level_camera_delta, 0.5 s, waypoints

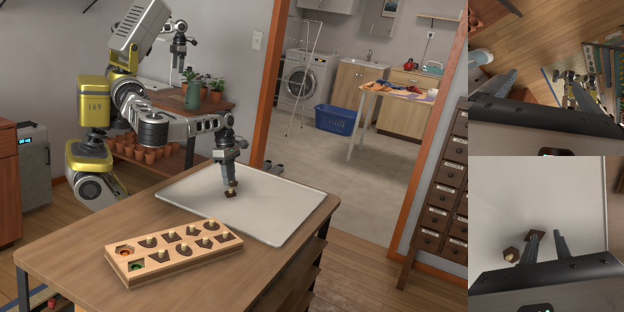R 63 607 1320, 23 97 -13, -48 0 -88, 30. L -237 401 2145, 0 100 0, 37 0 -93, 110. Base. Camera 690, 5 36 93, 99 -13 0

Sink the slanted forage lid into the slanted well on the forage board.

R514520536501507499500 L500500500 B500500500
